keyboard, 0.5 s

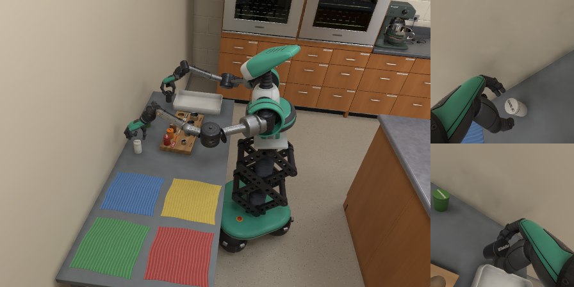R -233 1057 1825, 0 100 1, -98 0 21, 33, tips 15 22 124, 24 69 125, 7 70 125, -10 43 56, -22 42 51. L -354 1084 1382, 0 100 0, 100 0 -4, 58, tips 15 -10 125, 24 -84 125, 6 -83 125, -10 -40 66, -22 -39 59. Base. Camera 1190, 4 62 78, 100 -7 0

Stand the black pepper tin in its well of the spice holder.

R> d57 s58 q1 x15
